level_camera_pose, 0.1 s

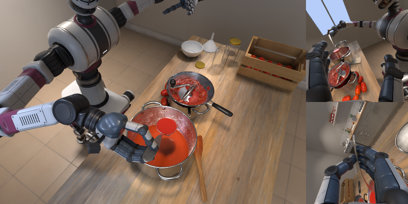R 0 457 221, 90 20 -39, -35 86 -37, 0, tips 0 -7 144, 23 5 146, 0 7 146, -23 10 147. L 124 461 976, -64 7 -77, -68 41 60, 126, tips 0 76 145, 23 -74 147, 0 -74 147, -23 -74 147. Camera 869, 1 77 63, 100 -1 0
R500614305590520461465586463000t500500500i500500500m500500500r500500500 L531615494436507423432541560126t500500500i500500500m500500500r500500500

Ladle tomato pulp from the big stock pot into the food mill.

R502614307590520462466587465000t500527483i500491496m500484492r500475486
